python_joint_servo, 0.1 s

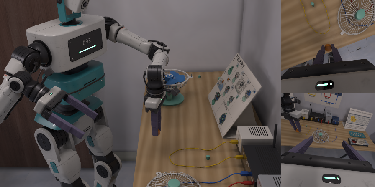R joints -9 47 38 140 -108 80 -4, 432 -326 325, 77 31 -55, 42 -90 9, 128. L joints 73 6 -75 73 -109 96 80, 498 -8 143, 0 -1 -100, 28 -96 1, 29. Torso joints 392. Base. Camera 1150 -987 917, -53 72 -45, 82 57 -5
right.servo_j([-0.153, 0.815, 0.671, 2.446, -1.885, 1.404, -0.067])
right.gripper.move(0.128)
left.servo_j([1.282, 0.103, -1.318, 1.273, -1.909, 1.683, 1.395])
left.gripper.move(0.029)
torso.move(0.392)
base.move(0.000, 0.000, 0.000)

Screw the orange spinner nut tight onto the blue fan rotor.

left.servo_j([1.352, 0.097, -1.278, 1.282, -1.855, 1.758, 1.407])
left.gripper.move(0.018)
